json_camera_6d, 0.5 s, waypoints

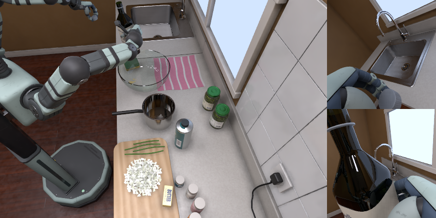R -176 -376 1005, -64 -15 75, 64 -65 42, 62, tips 11 5 104, 17 81 106, 2 79 106, -11 78 103. L -394 -519 1164, 23 53 82, -35 83 -44, 24, tips 12 -19 104, 20 -57 105, 5 -54 105, -8 -36 47. Camera 965, 1 -58 -81
{"right": {"position": [-0.176, -0.376, 1.005], "rotation": [-0.424, -0.749, -0.509, 0.636, -0.647, 0.421], "gripper": 0.062, "thumb": [0.011, 0.005, 0.104], "index": [0.017, 0.081, 0.106], "middle": [0.002, 0.079, 0.106], "ring": [-0.011, 0.078, 0.103]}, "left": {"position": [-0.394, -0.519, 1.164], "rotation": [0.907, 0.187, -0.378, -0.352, 0.828, -0.436], "gripper": 0.024, "thumb": [0.012, -0.019, 0.104], "index": [0.020, -0.057, 0.105], "middle": [0.005, -0.054, 0.105], "ring": [-0.008, -0.036, 0.047]}}

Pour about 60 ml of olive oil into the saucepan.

{"right": {"position": [-0.118, -0.322, 0.935], "rotation": [-0.363, -0.832, -0.418, 0.567, -0.554, 0.610], "gripper": 0.048, "thumb": [0.016, 0.047, 0.093], "index": [0.017, 0.068, 0.108], "middle": [0.004, 0.063, 0.104], "ring": [-0.010, 0.070, 0.103]}, "left": {"position": [-0.337, -0.495, 1.237], "rotation": [0.739, 0.495, -0.457, -0.664, 0.648, -0.373], "gripper": 0.008, "thumb": [0.013, -0.031, 0.101], "index": [0.019, -0.049, 0.103], "middle": [0.005, -0.049, 0.103], "ring": [-0.008, -0.036, 0.047]}}
